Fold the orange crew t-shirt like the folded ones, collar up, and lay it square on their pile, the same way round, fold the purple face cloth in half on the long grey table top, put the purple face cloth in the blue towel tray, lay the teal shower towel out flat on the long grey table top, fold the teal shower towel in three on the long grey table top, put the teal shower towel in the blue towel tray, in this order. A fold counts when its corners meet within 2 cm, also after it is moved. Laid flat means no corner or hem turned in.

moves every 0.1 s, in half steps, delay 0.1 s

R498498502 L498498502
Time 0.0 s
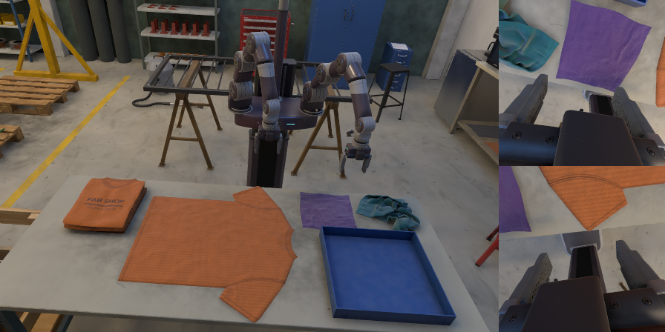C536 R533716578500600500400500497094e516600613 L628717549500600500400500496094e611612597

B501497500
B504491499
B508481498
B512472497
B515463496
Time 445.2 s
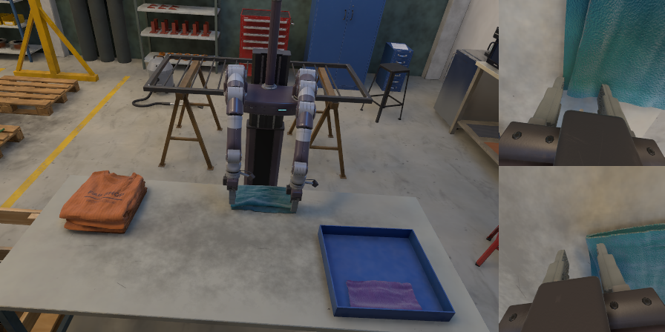C536 R494770549500598483504517598042e493659605 L569778552500600503504497600050e575671601

L500508504
L501502504498500500495
L501498506
L501496508500500500490
L501492508500500500490
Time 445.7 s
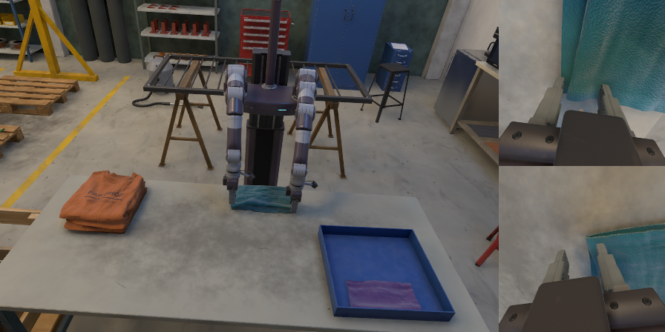C536 R494770549500598483504517598042e493659605 L569779553501600503504497600050e575674601

L500488504500500500490
L500488504500500500490
L500488504500500500490
hold
hold
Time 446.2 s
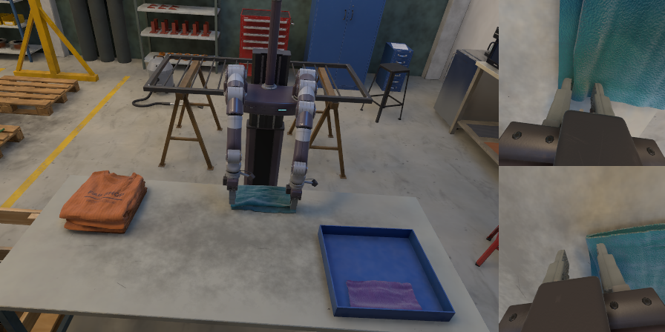C536 R494770549500598483504517598042e493659605 L569777553501600504504496600030e575670601

L501498504
hold
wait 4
L500496502
hold
hold
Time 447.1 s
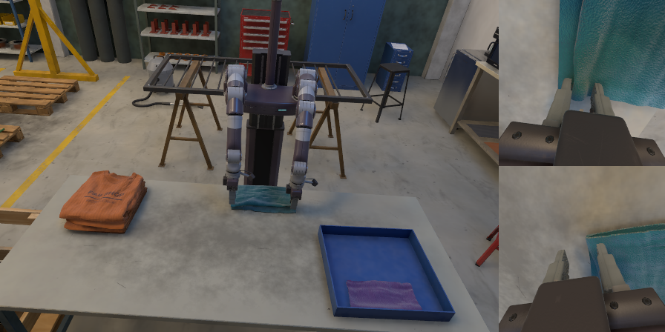C536 R494770549500598483504517598042e493659605 L569777554501600504504496600030e575670601

hold
L501496504500500500495
L501494504500500500489
L500492502
L500494502500500500490
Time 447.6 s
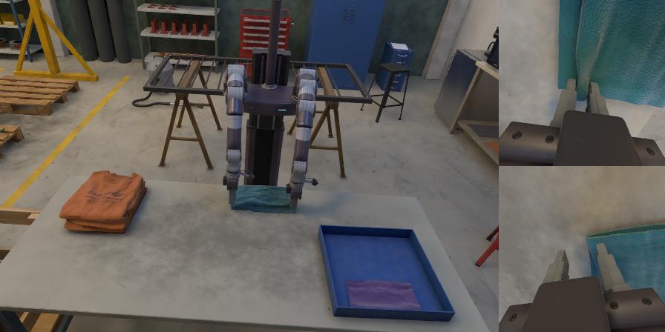C536 R494770549500598483504517598042e493659605 L570776554501600504504496600019e575669601

L500496500500500500490
L500496500500500500494
L500496498498500500494
L500498498498500500495
L500498500500500500495
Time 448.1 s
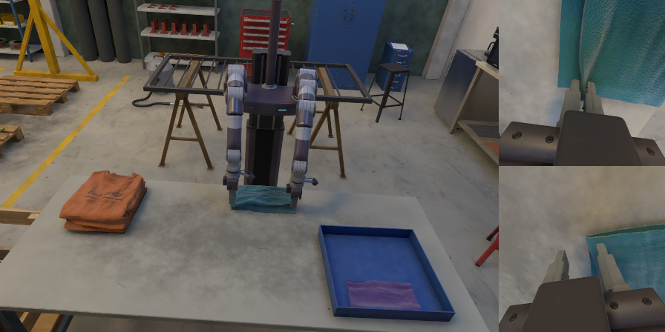C536 R494770549500598483504517598042e493659605 L569776553501600503504497600005e575669601

hold
hold
L502496502
L501490504500500500490
L501482508
L501474510
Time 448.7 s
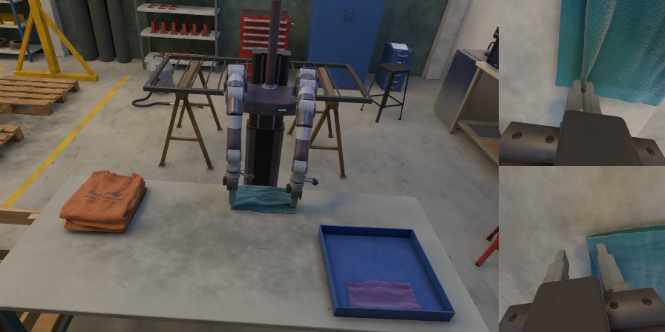C536 R494770549500599483504517598042e493659605 L570775553501600504504496600004e575669600

L501468510
L501466510
L501464508500500500500
L503466506
L504474502498500502500
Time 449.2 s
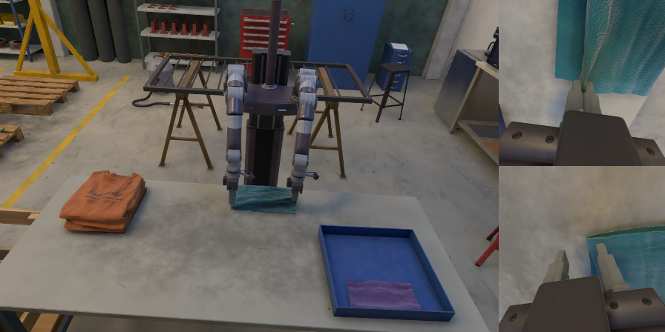C536 R494770549500599483504517598042e493659605 L570767555501600503504497600004e575659601

L502486496494500501500
L501504490
L500520484496500500500
L500528482
L500528484496500501500
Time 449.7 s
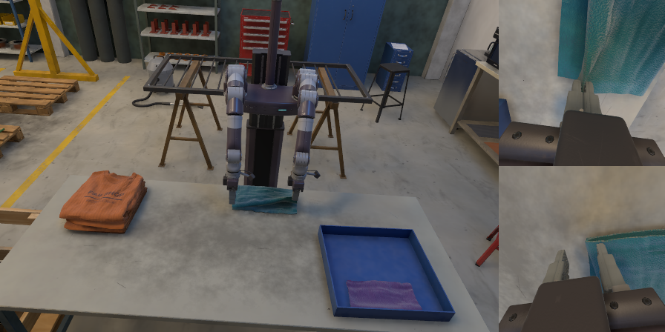C536 R494769549500598483504517598042e493659605 L570766553500600500504500600004e576658601

L500528486
L499528488496500500500
L499528492496500500500
L499522496
L500514496
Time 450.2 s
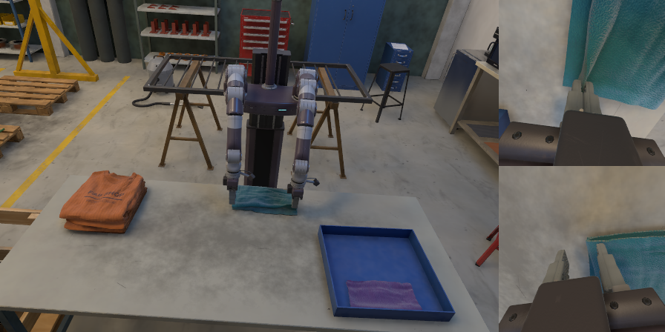C536 R494769549500598483504517598042e493659605 L570775548500600498504502600004e576671601

L500508498
L500504502498500500500
hold
hold
L502502502
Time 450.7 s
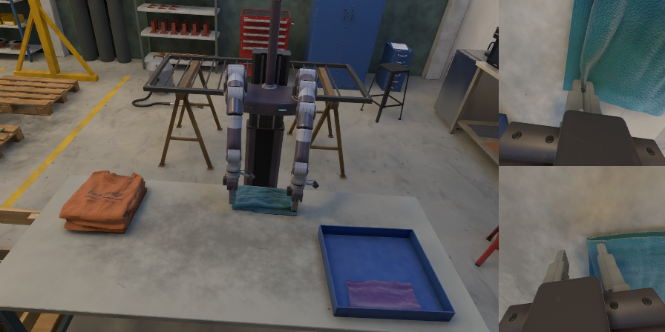C536 R494769549500598483504517598042e493659605 L570777548500600497504503600004e576672601

L504502500500500500510
L502502498
L501500494498500500509
L499498490
L499498488496500501506
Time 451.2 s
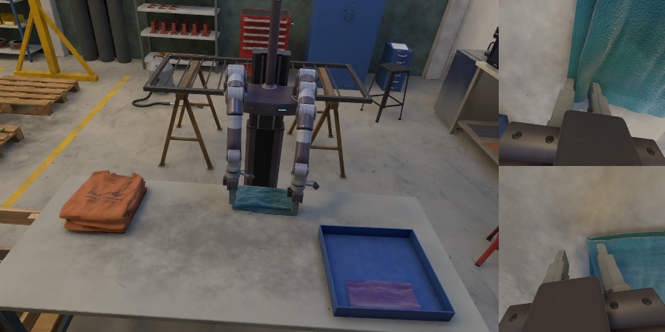C536 R494770549500599483504517598042e493659605 L570778547500600497504503600023e576674601

L500498484494500501500
L500498482494500501500
L500498480494500501500
L500500482492500501500
L499500488492500501500
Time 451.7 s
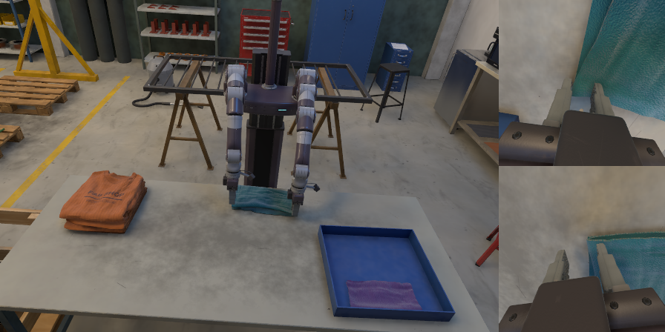C536 R494769549500598483504517598042e493659605 L570778541499600492504508600029e577678601

L499500492494500501504
L499490496494500501500
L500480500494500499506
L501462506494500499500
L500454514492500501500
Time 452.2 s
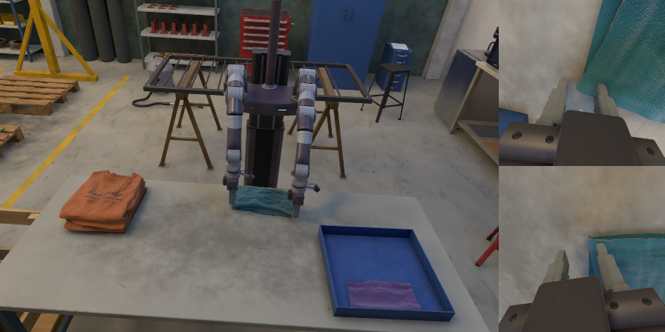C536 R494770549500599483504517598042e493659605 L570776539498599486504514599039e577676601

L501466512
L501486508
hold
hold
R501496508498500500500 L501496506
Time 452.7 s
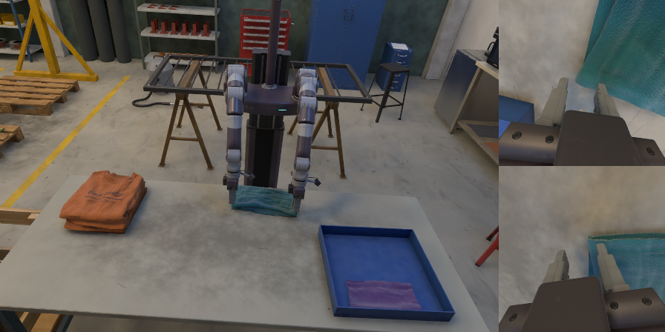C536 R494769549500598483504517598042e493659605 L570770540498598483504517598039e577665600

R502494514496500500500 L500494514498500500500
R505494527494500499500 L503492525494500501500
R508494537492500499497 L506490533492500501500
R511496544490500499500 L507492539490500501500
R510498548490500499500 L507496543490500501500
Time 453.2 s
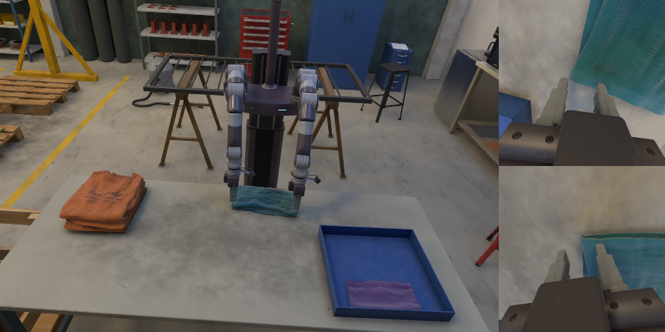C536 R495769555501597477504523597039e494652607 L571769546498598478504522598039e577657601

R512500552490500499500 L507498543490500501500
R512502552490500499500 L507502541488500501500
R514506550490500499500 L509506541488500501500
R514510550490500499500 L507510541490500501500
R512516548490500499500 L506514537492500501500
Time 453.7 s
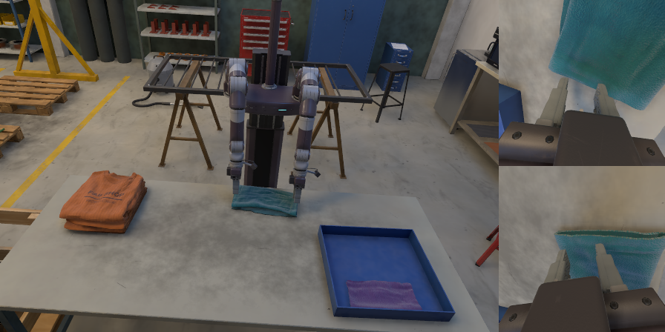C536 R498769567502595469504531595039e496648609 L573770556497595469503532595039e577652603

R509522543492500497500 L504520533492500501500
R506528533494500497500 L503526525
R504530521 L502526514498500500500
R501526508 L501520506
R502516502 L500512504
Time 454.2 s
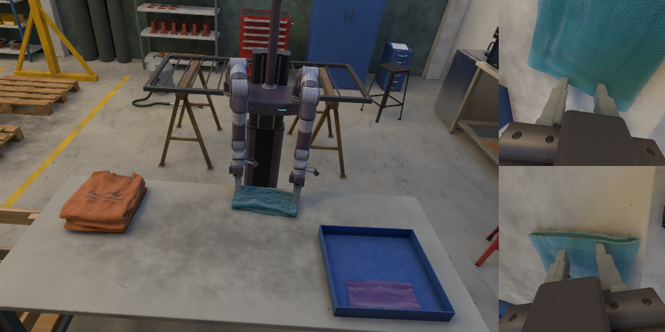C536 R501776577503593463505537593039e498653610 L574776563496593463503537593039e578656604

L500506504
hold
R500500504 L501502506
R499500506 L501502510
R499500510 L502500516
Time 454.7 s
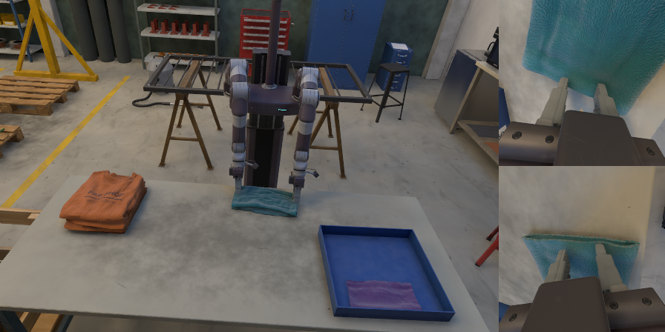C536 R501778577503593463505537593039e498655610 L574777563496593463503537593039e578657604

R501500512 L501500524
R500500514 L502502531
R500498516 L502502532
R500498518 L502500534500500502500
R500500518 L502502536
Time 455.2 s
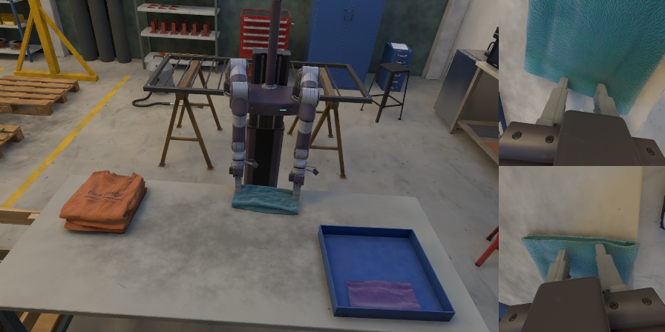C536 R501778580503593463505537593039e498655611 L574777568496593463503537593039e578656605

R500500518 L502502536
R500500518 L502500536
R500500518 L502502536
R500500518 L502502534
R500500516 L502500531
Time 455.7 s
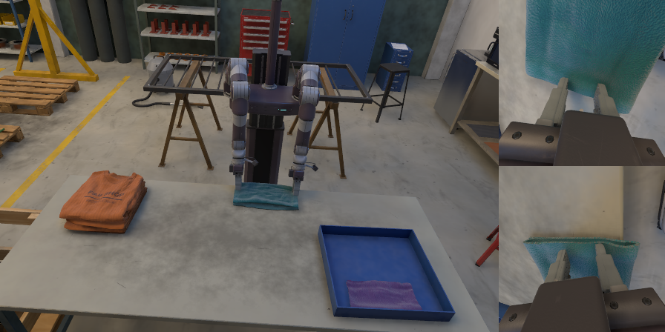C536 R501778585503593463505537593039e499655611 L575777578495593463503538593039e578655606

R500500514 L503500529
R501500510 L501502524
R501498508500498500503 L500500518500500500503
R499490506498498500500 L501492512498500500500
R499482506494500499504 L501482508496500500504
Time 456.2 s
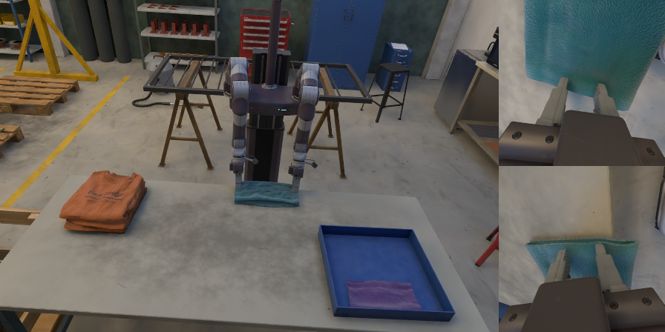C536 R501777588504593463504537593042e499654612 L575777584495593462503538593042e577654607

R499472510488500499500 L501472510490500501500
R500466518484500498506 L500466518484500502506
R501468526478500497500 L501468526477500503500
R500476530476500497500 L500474530475502503500
R500486520484500496500 L501484522484502502500
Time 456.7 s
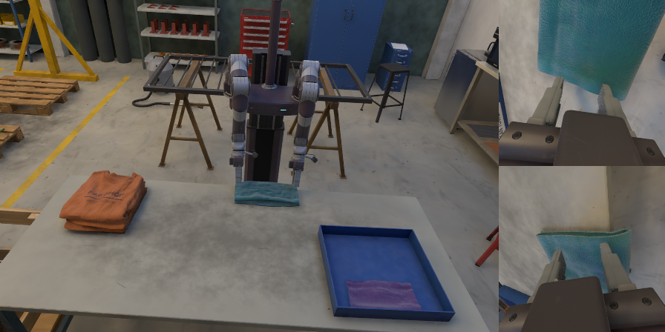C536 R501770592505587450505550587052e499651615 L575770588494586450502550586052e578652609

L501494508494500501500
R500498500498500500500 L500500500
hold
hold
hold
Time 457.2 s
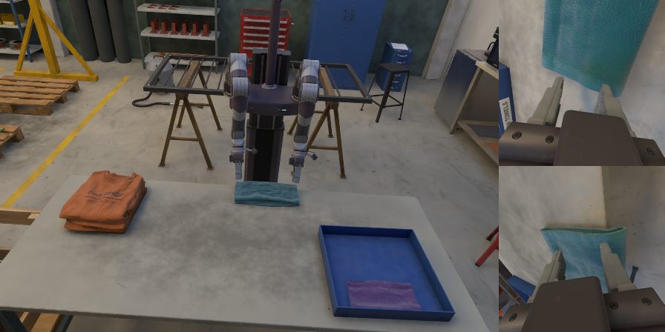C536 R501769593506584446506554584052e498652615 L575769589493584446502554584052e578653610

hold
hold
R500500502
hold
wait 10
R501498506498502502500 L499498506498500500500
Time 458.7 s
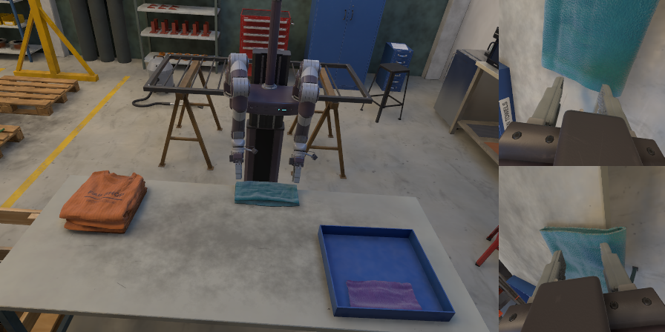C536 R501769594506584446506554584052e498652615 L575769590493584446502554584052e578653610

R501498510494502503500 L501496510494500499500
R502498516487502506500 L502496518488498497500
R503498523481502508503 L503498525482498496503
R503500529477504509500 L503498529476498497500
R500500530473504509500 L502498531472498497500
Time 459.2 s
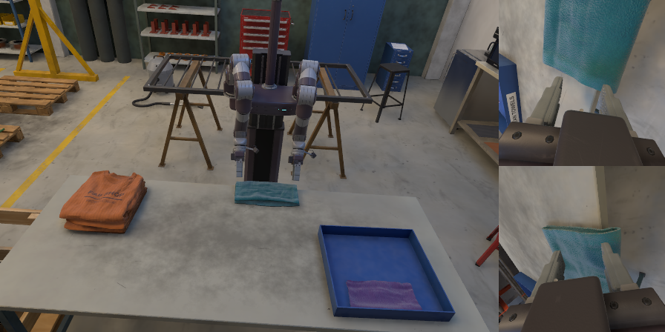C536 R501769597501578437504563578055e503656617 L576769594496578438502563578055e576656611

R500502530471502507500 L502502531470498498500
R502508531469502504503 L502506531468500498503
R503514529469500502500 L503512529468500500500
R501520526470500500500 L501518526469500502500
R502526520470500500500 L500524520469500502500
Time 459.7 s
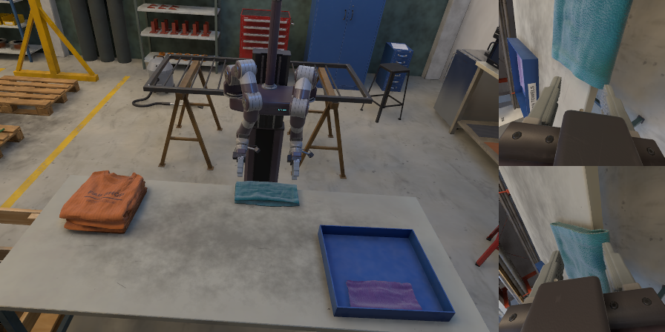C536 R501771605497558419502581558058e514673624 L576771601497558418502582558058e570675617

R500526514472500501500 L500526516472500501500
R499514510482500502500e517554524 L501514510482500500500e491542525
R499504506
R500502502498500500503 L500502502498500500503
R502514502488500499500 L500516504488500501500
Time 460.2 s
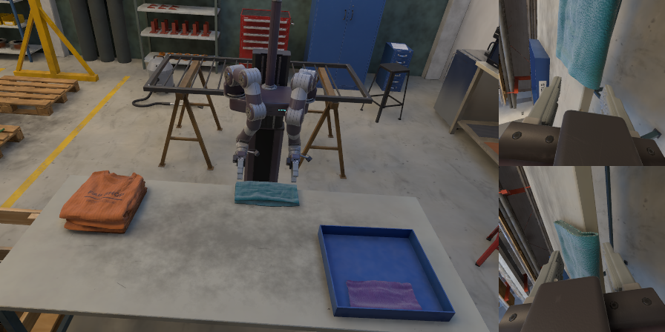C536 R501776608496543410501590543058e519689632 L576775604497543410502590543058e568690625

R501528504476500501500 L500528504476500501500
R500530502470500500500 L500528500469500502500
R499524494472500501500 L499524494472500501500
R497516477478500501500 L499518478478500501500
R496510463486500500500 L498510464486500500500
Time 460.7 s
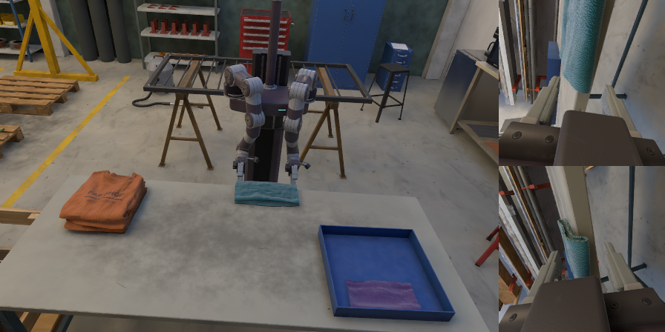C536 R501782605496520402501598520061e517707641 L576782601496520402501598520061e569708634

R497504457492500501500 L499504460494500499500
R499498462 L498500464
R499496474 L499496474
R500496486 L500496486
hold
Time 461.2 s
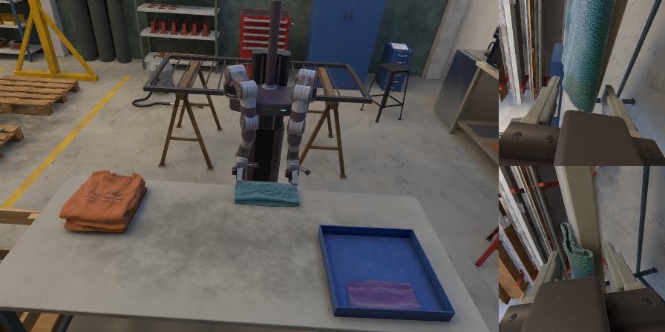C536 R501783597496517402500599517061e511708637 L576783593496518402501598518061e573708631

hold
hold
R500494502500500500492 L500494502500500500492
R500490502500500500482 L500490502500500500482
R500490504 L500490504
R499492506500500500489 L499492506500500500489
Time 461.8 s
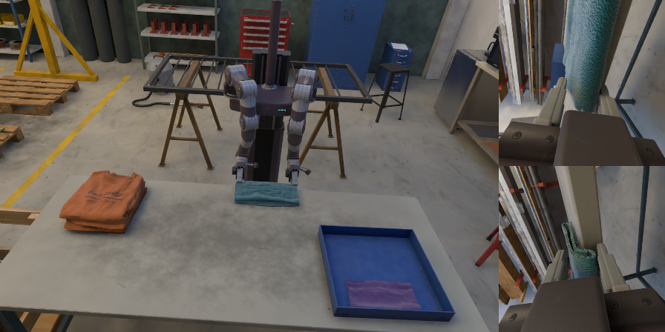C536 R501782596496517402500598517043e511706636 L576781592496518402501598518043e573706630

R499494506 L499494506
R501496504500500500490 L499496506498500500489
R501498504 L499498506
R499500506500500500490 L501500504500500500490
R499502506498500500490 L501502504500500500490
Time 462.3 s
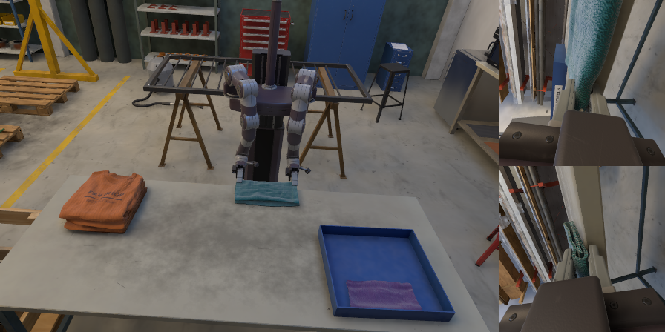C536 R501781597496518402500598518022e512705636 L576781594496517402501598517021e572706630

R500504504 L500504504500500500493
R500502502500500500500 L500502502500500500493
L500500502500500500505
hold
L500498502500500500497
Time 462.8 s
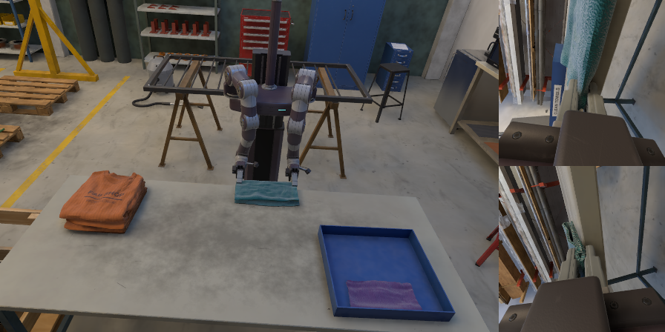C536 R501782598496517402500599517013e512706636 L576781594496517402501598517015e572707630

hold
R500498502500500500493 L500498502500500500494
R500500502500500500493 L500498502500500500494
L500500504500500500495
L500500504500500500495
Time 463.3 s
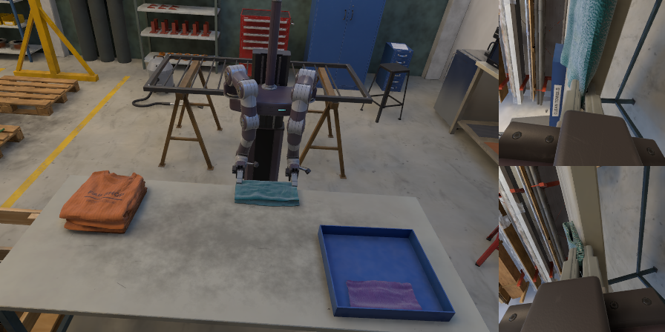C536 R501782598496517402500599517009e512706636 L576781594496518402501598517009e572707630

L500498502
hold
hold
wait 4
L500500500
hold
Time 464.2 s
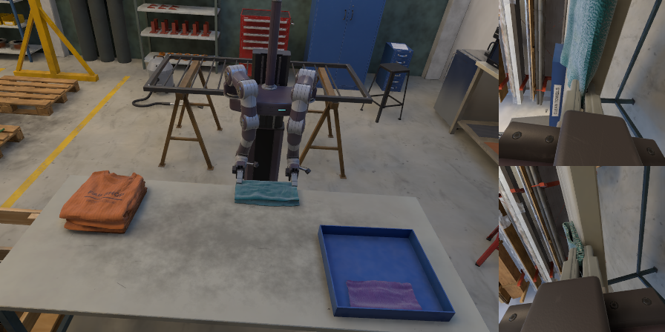C536 R501782598496517401500599517009e512707637 L576781594496518402501598518008e572707630

hold
R500496502504500499500 L500496502502500500500
R500492502506500499500 L500492502504500500500
R500486500510498497500 L498484500508500499500
R500478500514498498500 L498476498512500499500
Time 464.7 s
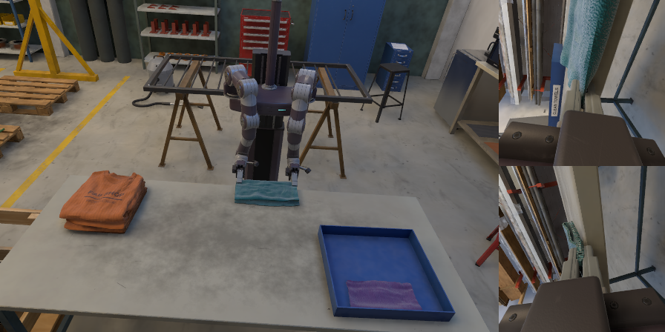C536 R501781598497520402501598520009e512705636 L576781594496520402500598520008e572705630

R498468498517498496500 L500468498518500498500
R498460498521496494500 L500462498520500498500
R499456496523496497500 L499456496522500499500
R499452496525498497500 L499454494524500499500
R499450494525498497500 L501452494524500499500
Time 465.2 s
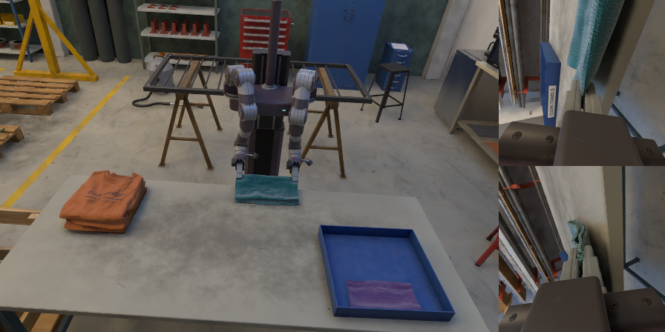C536 R501771597500538408504592538009e509688627 L576771593496538408502592538008e571689622

R501450494522498499500 L501450494524500499500
R501450492522500501500 L499450492522500499500
R499450490522500501500 L499450490520500500500
R499450488520500500500 L499450488520500500500
R499448488518500500500 L500450486520500498500
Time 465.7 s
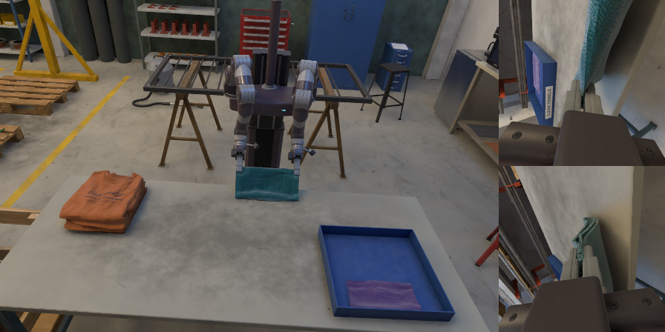C536 R501758594501557418504582557009e506662620 L576758591496556418502583556008e573663616

R499448488518500500500 L499450488520500498500
R497450488518500500500 L499450488520500500500
R497450488518500500500 L499450488518500500500
R499448488518500500500 L500450486516500500500
R499448488518502500500 L500450486516500500500
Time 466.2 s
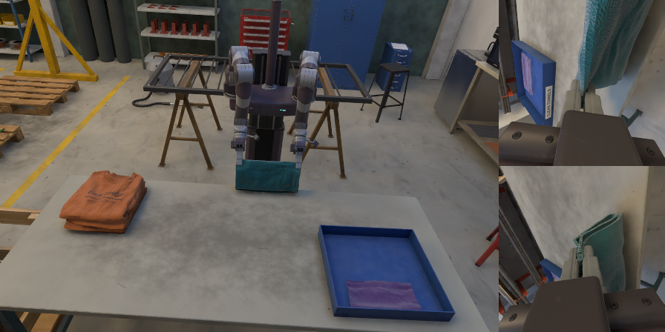C536 R501743590501571430504570571009e502633623 L576743586496571430503570571008e576634618

R499450488516502502500 L500450486516500498500
R500448486514500502500 L500450486516500498500
R500448486514500500500 L500450486516500500500
R500450486514500500500 L500450486516500500500
R499452488514500500500 L500452486514500500500
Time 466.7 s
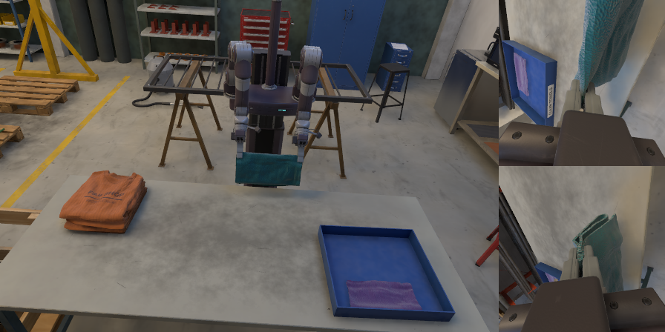C536 R501731587500579439504561579009e500617629 L576731583497580440503560580008e578618624

R499458490512500501500 L499458488512500499500
R499466492510500501500 L499466492508500499500
R501478494 L499476494506500499500
R500486498504500500500 L500486496
hold
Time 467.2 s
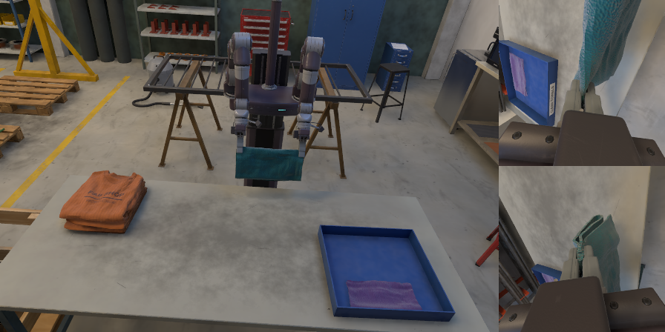C536 R500722584500584446504554584009e498607635 L575722580497585447504553584008e579607631

hold
L500498502
R500498502
L500498502502498500500
hold
